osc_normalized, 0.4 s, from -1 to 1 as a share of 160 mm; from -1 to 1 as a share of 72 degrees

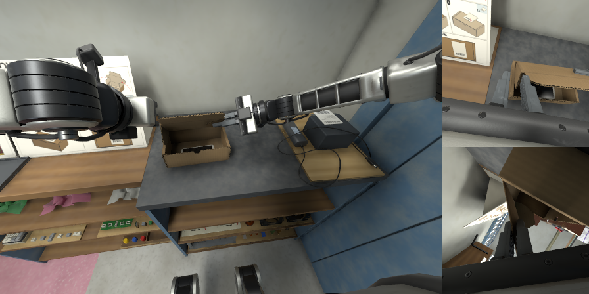R 517 -48 934, 20 93 -31, -74 -6 -67, 6. L 443 132 1014, 75 -2 -67, -4 -100 -2, 18. Base. Camera 120 -10 1233, 69 -9 -72, -13 -99 0

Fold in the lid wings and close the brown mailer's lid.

[-0.011, 0.000, -0.008, 0.004, -0.023, -0.001, 1.00, 0.047, -0.194, 0.070, 0.059, 0.104, -0.200, 1.00, 0.000, 0.000, 0.000]
